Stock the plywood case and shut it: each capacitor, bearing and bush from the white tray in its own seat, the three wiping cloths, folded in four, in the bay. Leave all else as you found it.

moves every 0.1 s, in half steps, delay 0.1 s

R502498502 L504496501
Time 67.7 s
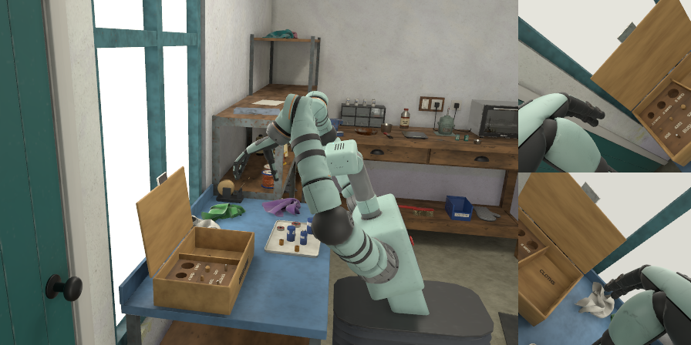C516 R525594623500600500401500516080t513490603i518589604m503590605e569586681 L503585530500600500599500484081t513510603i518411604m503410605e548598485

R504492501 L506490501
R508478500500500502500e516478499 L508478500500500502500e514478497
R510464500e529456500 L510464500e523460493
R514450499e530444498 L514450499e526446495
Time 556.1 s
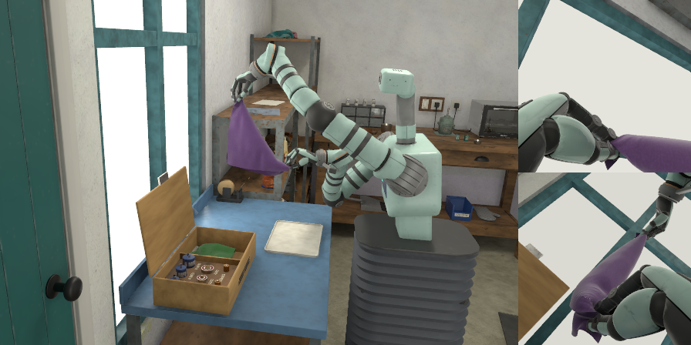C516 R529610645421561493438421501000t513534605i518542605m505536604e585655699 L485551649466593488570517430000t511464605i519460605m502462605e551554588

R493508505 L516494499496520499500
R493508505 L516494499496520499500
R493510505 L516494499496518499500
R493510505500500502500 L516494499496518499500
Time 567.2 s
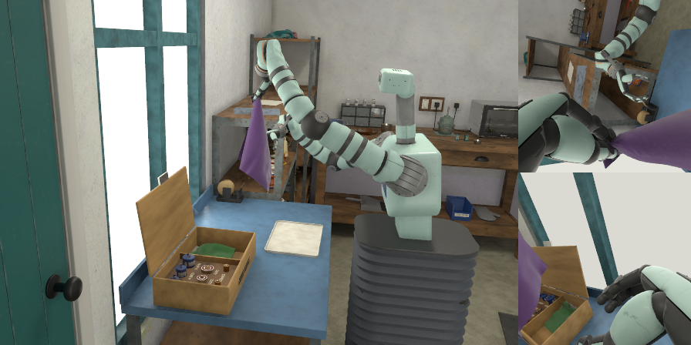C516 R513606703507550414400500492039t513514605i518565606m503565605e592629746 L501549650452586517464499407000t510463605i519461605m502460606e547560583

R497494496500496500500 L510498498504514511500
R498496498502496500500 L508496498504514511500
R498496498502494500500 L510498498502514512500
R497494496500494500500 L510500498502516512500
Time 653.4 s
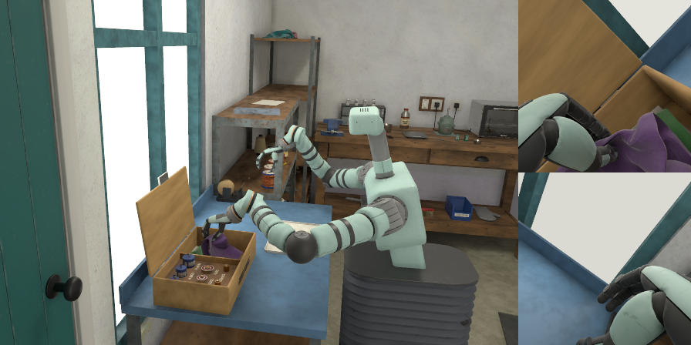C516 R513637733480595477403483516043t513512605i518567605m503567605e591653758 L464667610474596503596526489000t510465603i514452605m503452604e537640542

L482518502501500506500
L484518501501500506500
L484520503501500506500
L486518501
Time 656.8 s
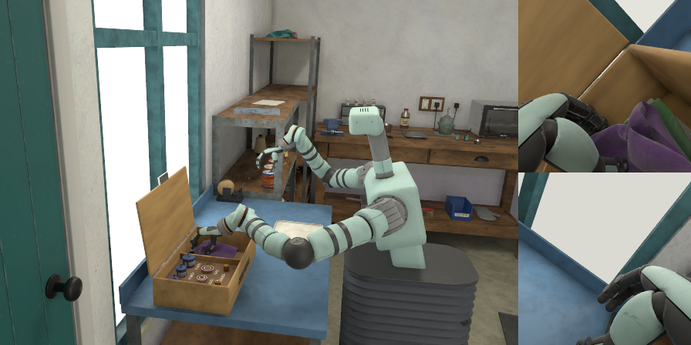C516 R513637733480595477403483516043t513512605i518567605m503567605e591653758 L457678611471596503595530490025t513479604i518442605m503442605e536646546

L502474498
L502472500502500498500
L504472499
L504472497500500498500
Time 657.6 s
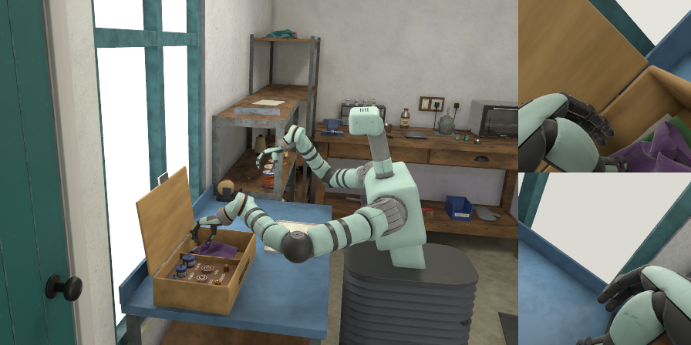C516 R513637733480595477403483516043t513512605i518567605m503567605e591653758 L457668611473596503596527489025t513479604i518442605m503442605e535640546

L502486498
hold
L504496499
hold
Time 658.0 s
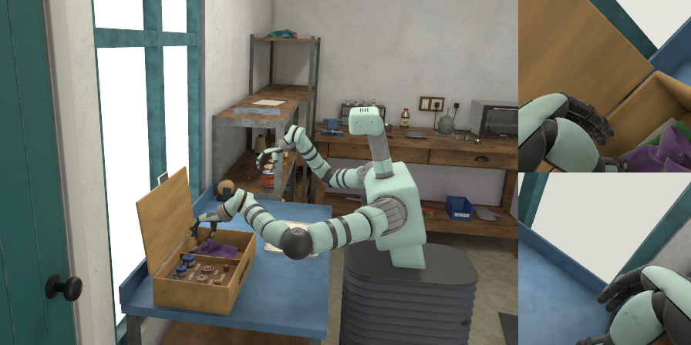C516 R513637733480595477403483516043t513512605i518567605m503567605e591653758 L457666611474597503596526489025t513479604i518442605m503442605e534639546

hold
L502486491500502500500
L503474483500504502500t500501500i500499500m500499500
L503460475503506504500
L504452469503506504500t500502500m500498500
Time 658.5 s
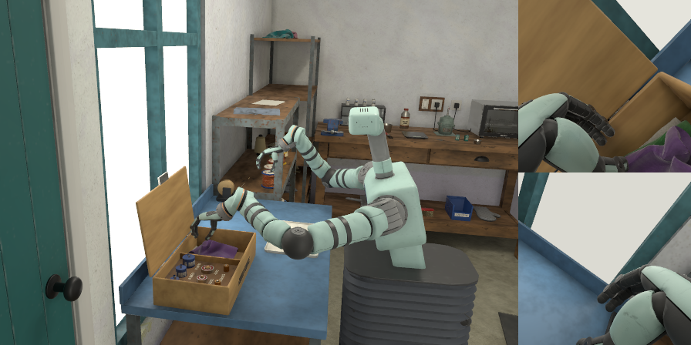C516 R513637733480595477403483516043t513512605i518567605m503567605e591653758 L457662608473596503596527488025t513479604i518442605m503442605e536636543

L503452463501506506500t500501500
L500456459501506506500t500502500i500499500
L499462455501506506500t500501500
L501464453502504508500t500502500i500498500m500498500
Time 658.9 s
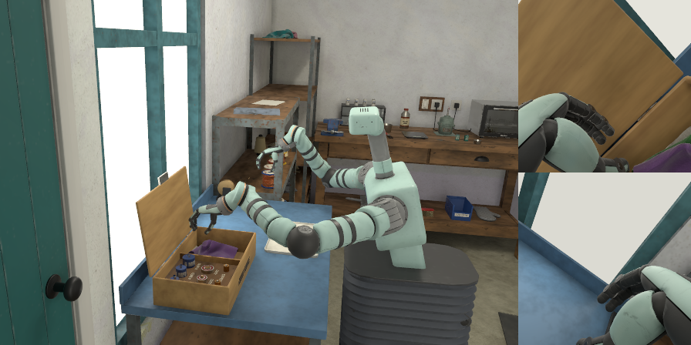C516 R513637733480595477403483516043t513512605i518567605m503567605e591653758 L457653600470595506594531483028t513481604i518441605m503440605e540632536

L500464451502504508500
L499466451502506508500t500502500i500498500m500498500
L499468451502506508500
L500468451502504508500t500502500i500498500m500499500
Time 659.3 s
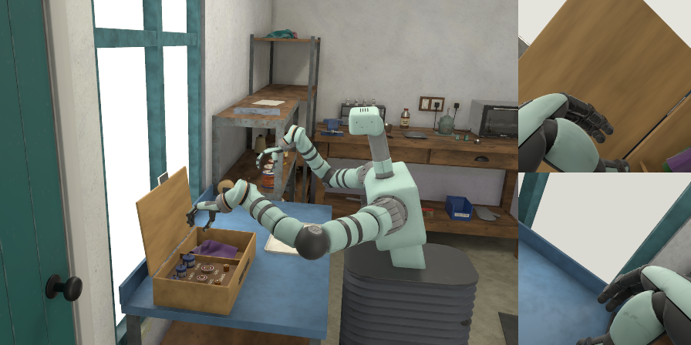C516 R513637733480595477403483516043t513512605i518567605m503567605e591653758 L456646590465593508591536480032t512483604i518439605m503438605e545630528

L501468455501504506500
L501472463501504506500m500499500
L500478471
L500486480501500504500
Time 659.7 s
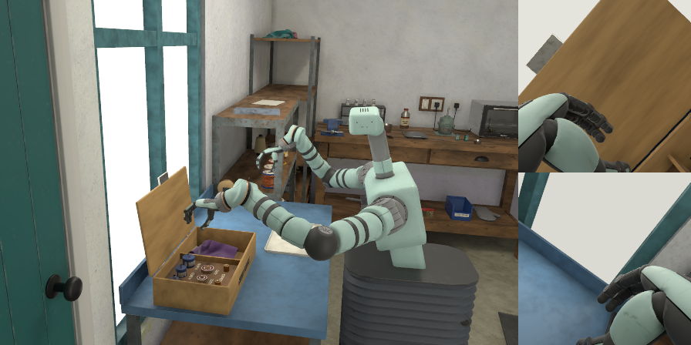C516 R513637733480595477403483516043t513512605i518567605m503567605e591653758 L456640581460591510588541478035t512484604i518437605m503437605e549627524

L500492490
hold
hold
hold
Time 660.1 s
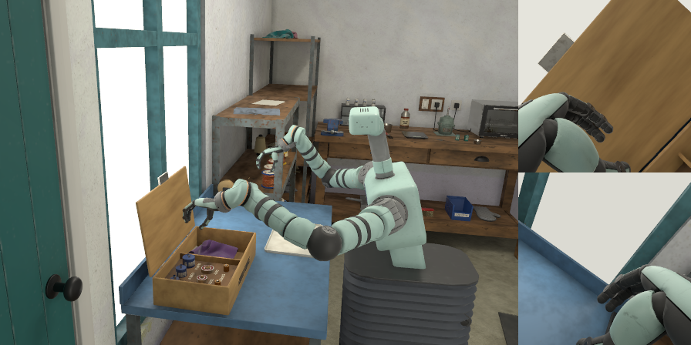C516 R513637733480595477403483516043t513512605i518567605m503567605e591653758 L456639579459591510588542478035t512484604i518437605m503437605e550627523

L506502511501500496500t500501500i500499500m500499500
L507510523500500492500t500502500i500498500m500498500
L509516535500502488500
L511520543499502484500t500502500i500498500m500498500
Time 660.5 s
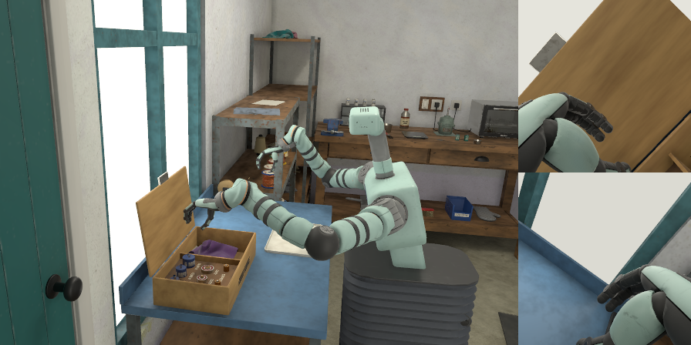C516 R513637733480595477403483516043t513512605i518567605m503567605e591653758 L457641583465593511590537477038t512485604i518436605m503436605e548628525

L511522547498500482500
L511522547499500484500t500502500i500498500m500498500
L511524545499500484500
L511522545501500484500t501502500i500498500
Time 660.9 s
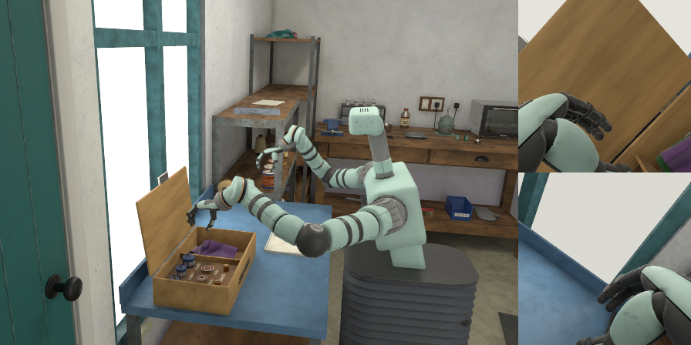C516 R513637733480595477403483516043t513512605i518567605m503567605e591653758 L459647594477597510594525477041t512487604i518434605m503434605e542629532

L511524545501500484500
L511524543499500484500t500502500m501499500
L512528540499500486500t500501500
L512530540502500487500t500501500m500499500
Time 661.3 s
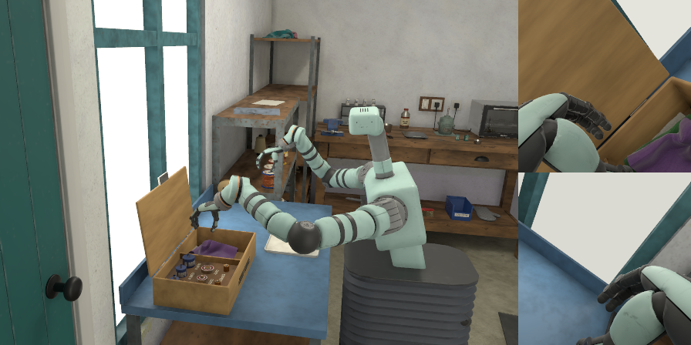C516 R513637733480595477403483516043t513512605i518567605m503567605e591653758 L461654604489599510596513477044t513489604i518433605m504433605e537630539

L512532538500500490500m500499500
L511534536500500490500t500501500i500499500e485510529
L511536535500500492500e487510527
L508536531500500492500
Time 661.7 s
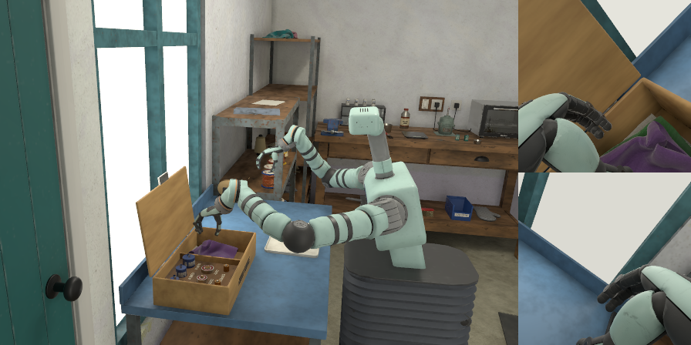C516 R513637733480595477403483516043t513512605i518567605m503567605e591653758 L463662612497599510597506477045t513489604i518432605m504432605e534632545

L507538525501500494500
L508542519501502496500
L506542511
L505536505
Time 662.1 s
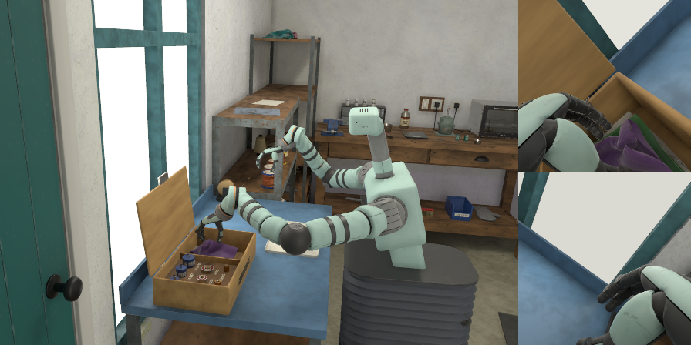C516 R513637733480595477403483516043t513512605i518567605m503567605e591653758 L464672617501599511597502476045t513490604i518432605m504432605e533637548

L504526501
L504518501
L502508500
hold
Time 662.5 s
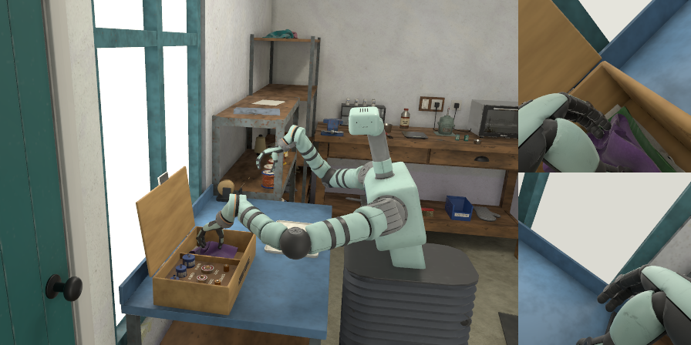C516 R513637733480595477403483516043t513512605i518567605m503567605e591653758 L465677617501599511597502476045t513490604i518432605m504432605e534639548

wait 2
L504498499
L504500499
L502502498
L502502498
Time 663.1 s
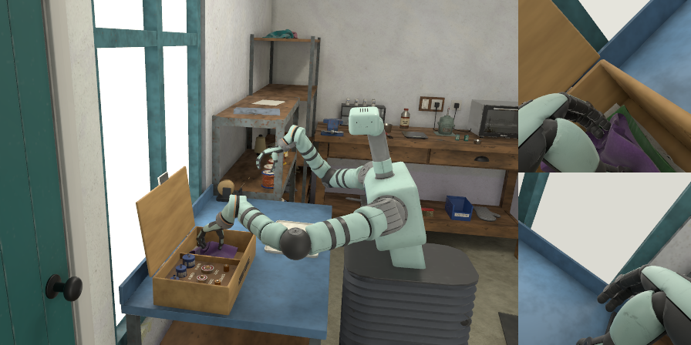C516 R513637733480595477403483516043t513512605i518567605m503567605e591653758 L465677617500599511597502476045t513490604i518432605m504432605e534640548

L502502500
L502502500
hold
L502500500
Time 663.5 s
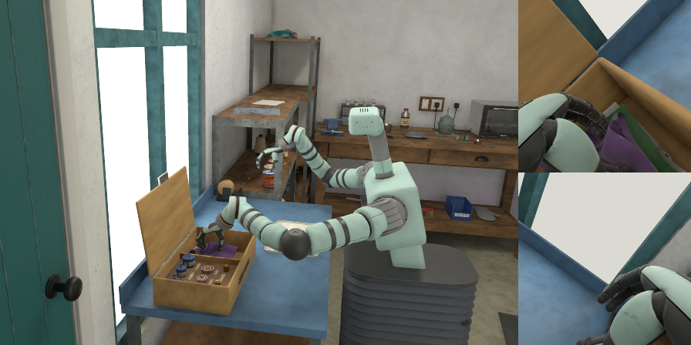C516 R513637733480595477403483516043t513512605i518567605m503567605e591653758 L465678617500599511597502476045t513490604i518432605m504432605e534640548

L502500500
hold
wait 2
L504498497
L504500497
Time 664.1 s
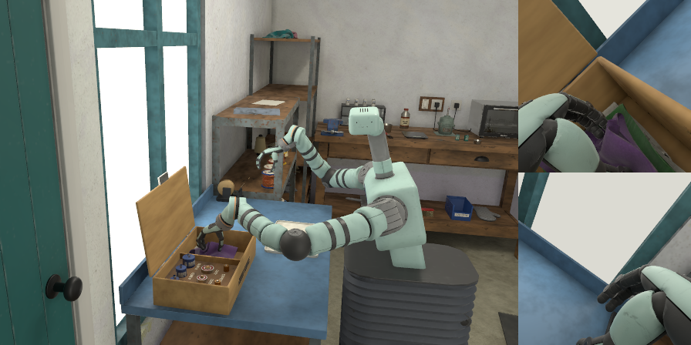C516 R513637733480595477403483516043t513512605i518567605m503567605e591653758 L465679617500599511597502476045t513490604i518432605m504432605e534640548

L502502500
L502502500
L502502498
L502502498
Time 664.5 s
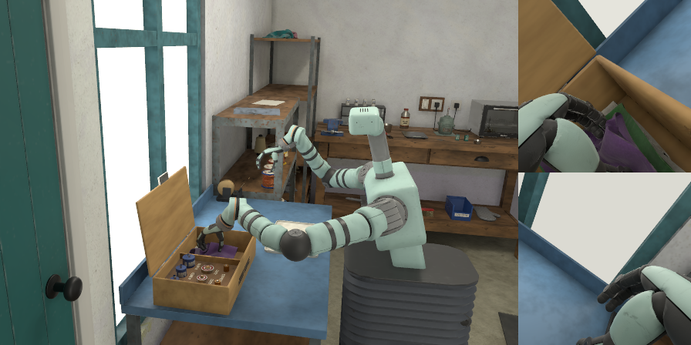C516 R513637733480595477403483516043t513512605i518567605m503567605e591653758 L465679617500599511597502476045t513490604i518432605m504432605e534641548

Lm499499500
L502500500
L502502500
L502502498
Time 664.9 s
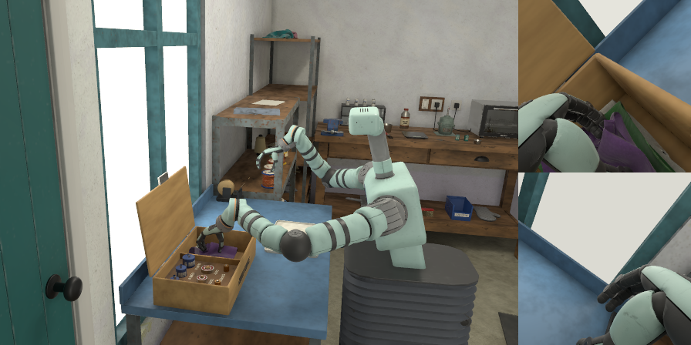C516 R513637733480595477403483516043t513512605i518567605m503567605e591653758 L465680617500599511597502476046t513490604i518432605m503431605e534641548

L502502498
hold
L502502500
Lm500500501
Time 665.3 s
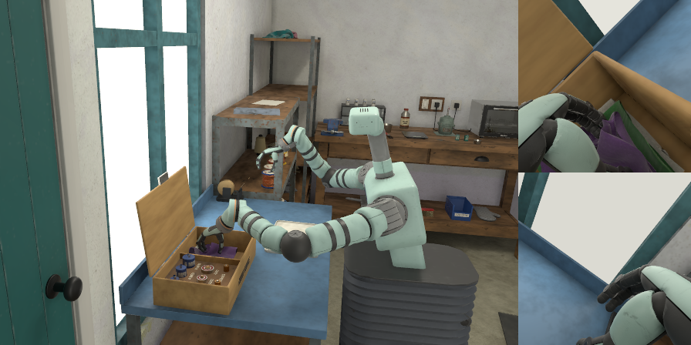C516 R513637733480595477403483516043t513512605i518567605m503567605e591653758 L465681617500599511597502476046t513490604i518432605m503431605e534642548

hold
Lm501500501
hold
hold
Li499500501
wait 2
L504500497t500503501i500498500m500498500
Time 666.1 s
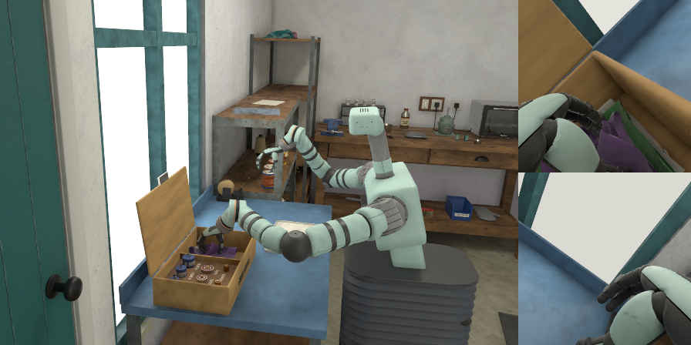C516 R513637733480595477403483516043t513512605i518567605m503567605e591653758 L465681617500599511597502476046t513490604i517432606m504431606e534642548

L505500497t500504501i501497500m499497500
L506502499t500506500i501495499m499495499
L506502499
L507502496t500507499i500494499m500494499
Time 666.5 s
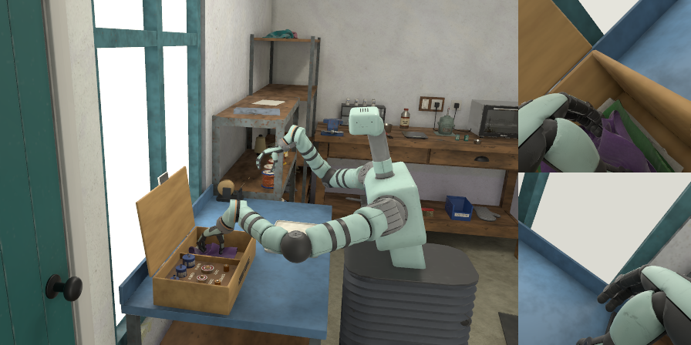C516 R513637733480595477403483516043t513512605i518567605m503567605e591653758 L465681617500599511597502477052t513493605i518428605m503428605e534642547

L507500496t500507500i500494500m500494500
L508500498t500508500i500493500m500494500
Lt500507500m500495501
L505500497t500507499i500495499m500494500
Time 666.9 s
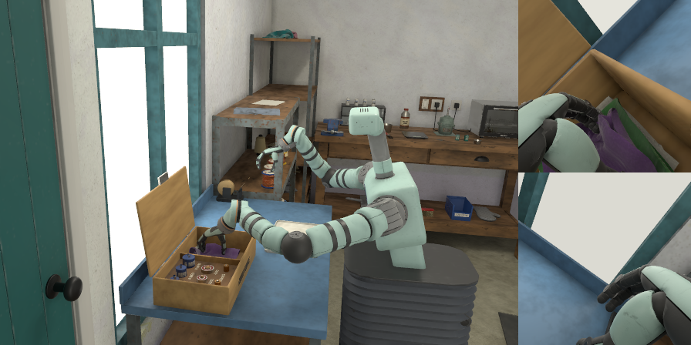C516 R513637733480595477403483516043t513512605i518567605m503567605e591653758 L466681617500599511597502476065t513499605i518421605m503422605e535642547

L507500496t500508499i500495500m500493500
L507500496
L505500497t501506499i500499500m500494500
L506500499
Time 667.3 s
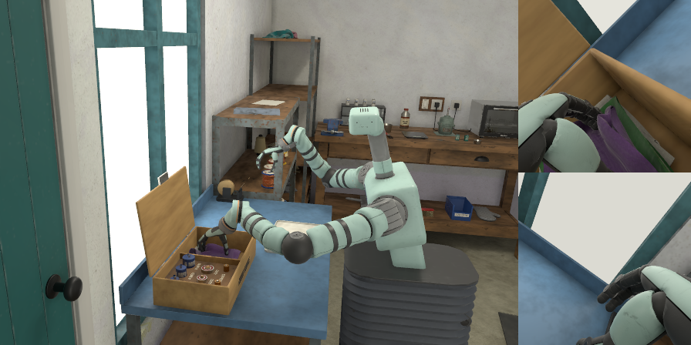C516 R513637733480595477403483516043t513512605i518567605m503567605e591653758 L467681616500599511597502476077t513507604i518416605m504417605e535642546

L506500499
Lt501500500i500501500m499497500
Lt500499500
L502498498t500498501i500502501m499499501
Lt499497501
Lt499496501
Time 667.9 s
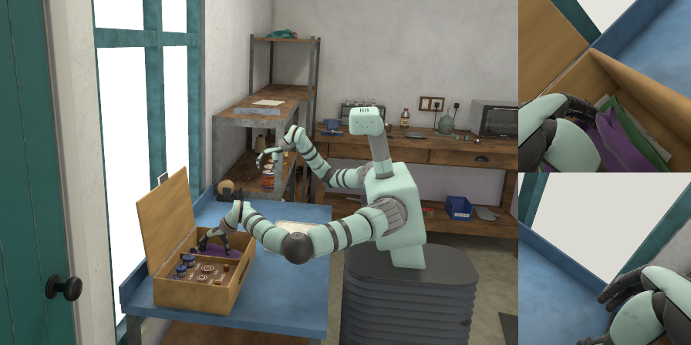C516 R513637733480595477403483516043t513512605i518567605m503567605e591653758 L468681616500599511597502476078t513507604i517417605m503416605e535642546

Lt500494501i500504500m500501500
Lt500487502i500507501m500504500
Lt500481502i500512501m500506500
Lt500482501m500506500
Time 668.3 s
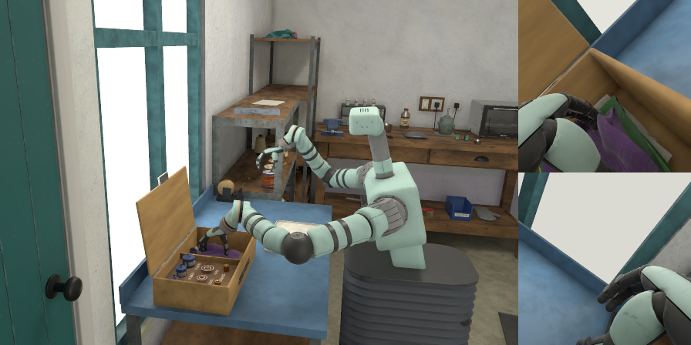C516 R513637733480595477403483516043t513512605i518567605m503567605e591653758 L468681616500599511597502476064t513498606i517424606m503419605e535642546

Lt500490500i500505500m500503500
Lt500498499i500500499
Lm500501500
L502500500t500501499
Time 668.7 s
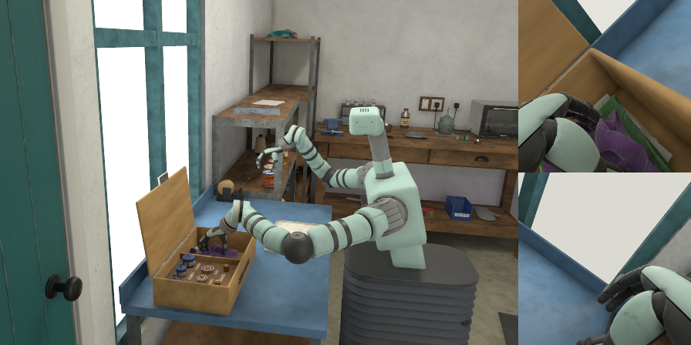C516 R513637733480595477403483516043t513512605i518567605m503567605e591653758 L468681616501599511597502476055t513492605i517428606m504422605e535642546

L502492500m500503500
L502480498i500501500
L502466498m500503500
L504456497m500502500
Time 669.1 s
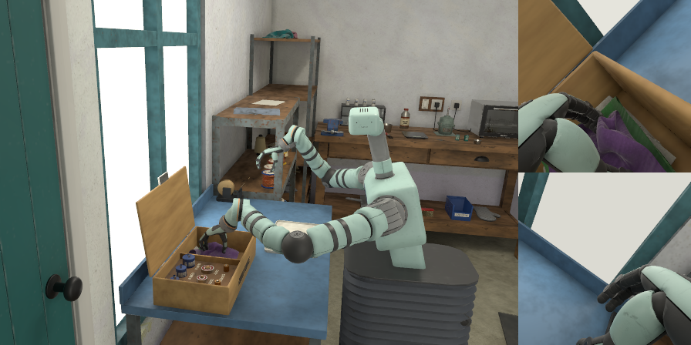C516 R513637733480595477403483516043t513512605i518567605m503567605e591653758 L468678616500599511597502477054t513492605i517428606m504425605e535640545

L504454497t500507500i500494500m500497500
L502456498t500511500i500490500m500493500
L502470498
hold
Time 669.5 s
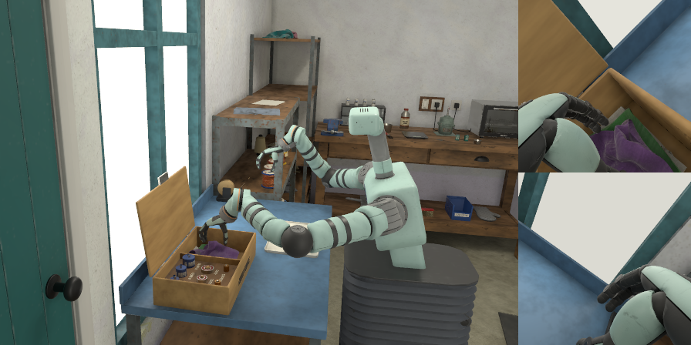C516 R513637733480595477403483516043t513512605i518567605m503567605e591653758 L468670616500599511597502476069t513501605i517420606m503420605e534636545

hold
L502494498m500501500
L502476498t500499500i500501500m500501500
L503456493t500491501i500506501m500503500
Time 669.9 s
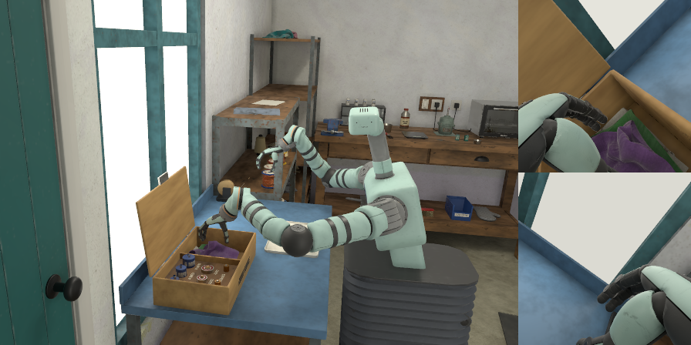C516 R513637733480595477403483516043t513512605i518567605m503567605e591653758 L468668616500599511597502476072t513503605i517419606m503419605e534635545

L501438485500500502500t500496500i500504500m500504500
L497428476499498504500m500505500
L492432459497496507500t499500499i500501499m500504500
L488444441498496509500t500498499i500503499m500504500
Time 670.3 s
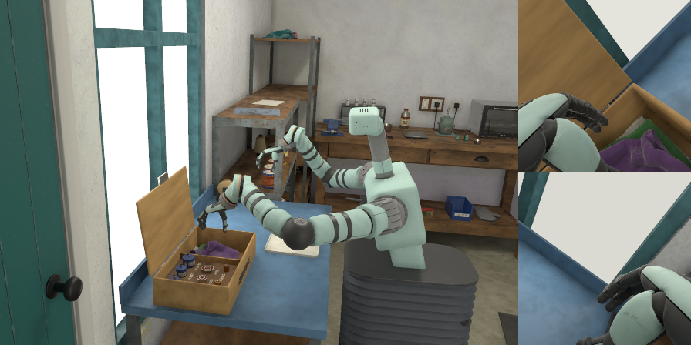C516 R513637733480595477403483516043t513512605i518567605m503567605e591653758 L467654610497599510597505478063t513499605i517423606m504424605e535628542

L486452431496496511500i500504500m500503500
L486456427496496513500t500496500i500504500m500504500
L483456426496494513500t500495500i500504500m500502500
L484456428496494513500t500487500i500508500m500505500
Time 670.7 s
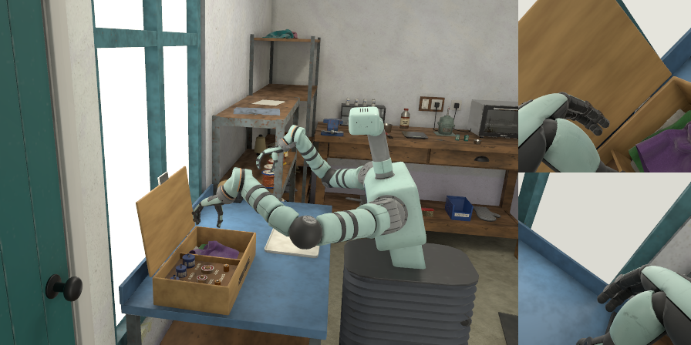C516 R513637733480595477403483516043t513512605i518567605m503567605e591653758 L463645595488599507597513481054t513495604i517428605m504428605e540625535

L487458435496496511500t500499500i500501500m500501500
L491464443496496509500t500493500i500505500m500504500
L491472457498496509500t500503500i501498500m500501500
L494482471
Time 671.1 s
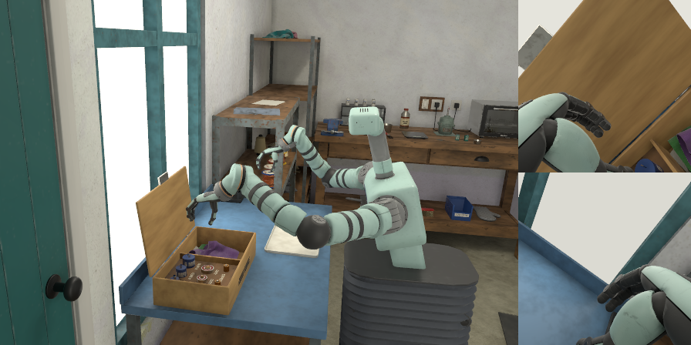C516 R513637733480595477403483516043t513512605i518567605m503567605e591653758 L460637582481598504597520484044t513488605i517432605m504431605e544622530

L499490484498498502500m500499500
Li500499500
hold
hold
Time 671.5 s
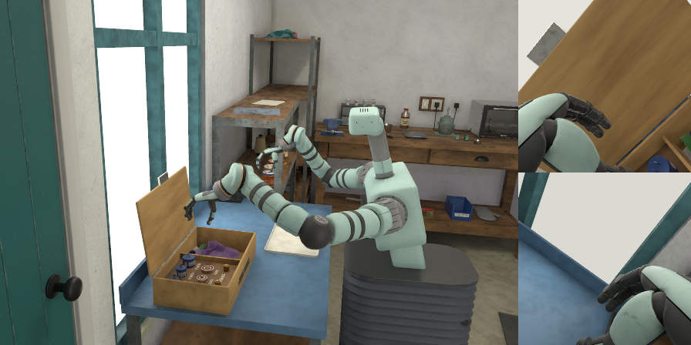C516 R513637733480595477403483516043t513512605i518567605m503567605e591653758 L459636580480598503597521484049t513491605i518430605m504430605e545622529

L504508507500502502500t500497500i500501500m500501500
L507518515501504504500t500492500i500505500m500503500
L509528523501506504500t500495500m500505500
L510536529501506506500t500496500i500503500m500502500
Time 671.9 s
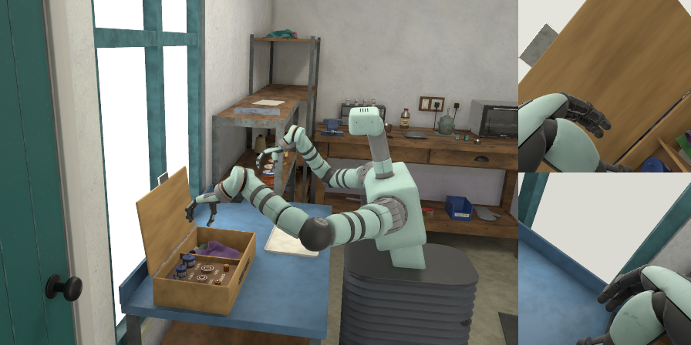C516 R513637733480595477403483516043t513512605i518567605m503567605e591653758 L460640583478597504596523482041t513486605i518434605m504433605e545624528

L510538531503506505500t500489498i500508499m500505499
L510538531503508505500t500496500i500505500m500504500
L510540531501508506500t500497500i500505500m500505500
L510540531501508506500t500498500i500504500m500504500
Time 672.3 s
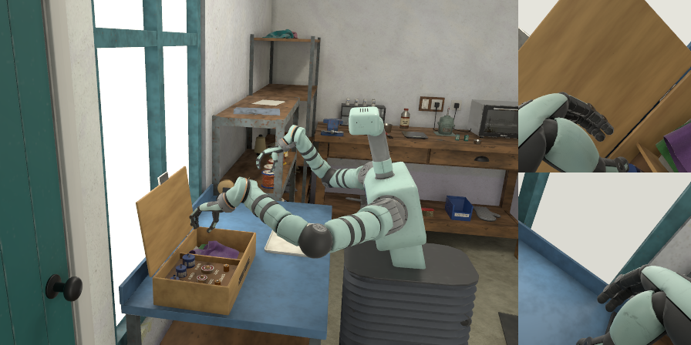C516 R513637733480595477403483516043t513512605i518567605m503567605e591653758 L461649590474596506593527477030t513481604i518439605m504438605e545629528

L510540531501506506500t500497500i500504500m500505500
L510540529501506506500i500504500m500505500
L509540527503506505500t500497500i500504500m500505500
L507542523503504504500t500497500i500504500m500505500
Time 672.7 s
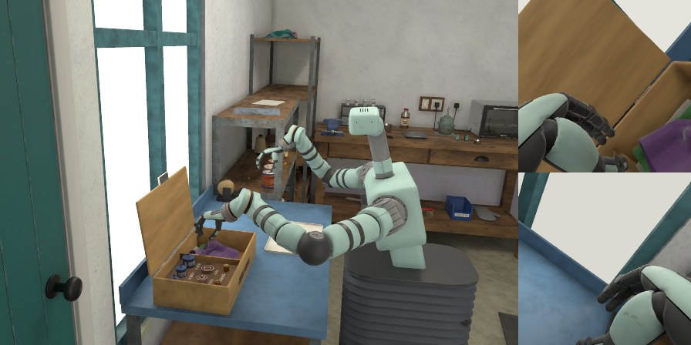C516 R513637733480595477403483516043t513512605i518567605m503567605e591653758 L463659597470595509591532473022t513478604i518444605m504443605e545635529

L504544520500502502500t500497500i500504500m500505500
L503544516500502502500t500497500i500504500m500505500
L500548512t500497500i500504500m500505500
L500546510t500497500i500504500e496524513
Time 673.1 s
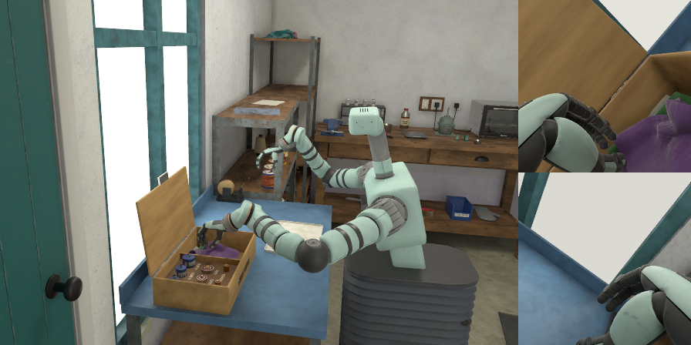C516 R513637733480595477403483516043t513512605i518567605m503567605e591653758 L463670601469595510590533472013t513474604i518449605m504449605e544642531

L500542508t499496500e496520511
L499536506
L500528502t500495499i500504499m500502499
L500518500t500499500i500501500m500501500
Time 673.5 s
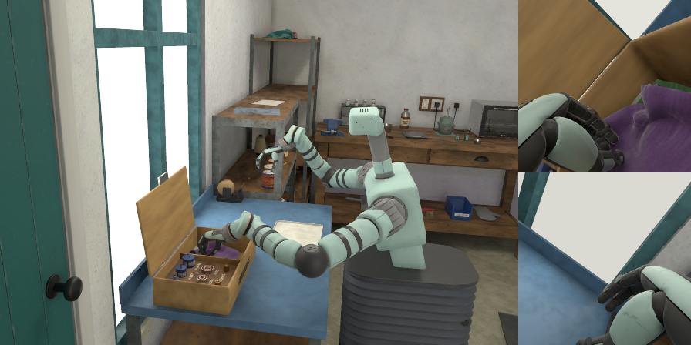C516 R513637733480595477403483516043t513512605i518567605m503567605e591653758 L462678602469595510590533472006t513471604i518452605m504451605e544646532

Lt501496499i500503499m500502499
L502500500t501490497i499506498m500503499
Lt500500501i500498500m500499500
hold
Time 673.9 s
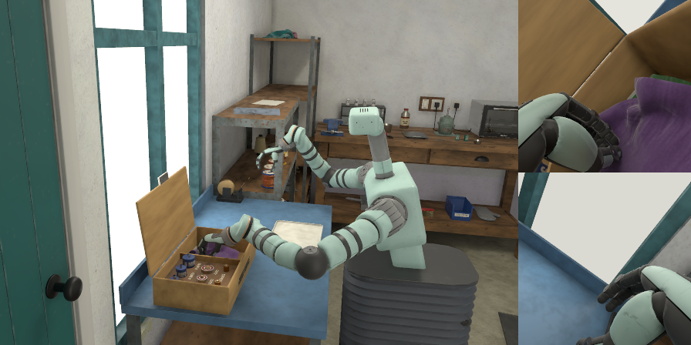C516 R513637733480595477403483516043t513512605i518567605m503567605e591653758 L462680602469594510590533472000t513465603i517455604m504454604e544647533

hold
hold
Lt500502500
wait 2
L498498500
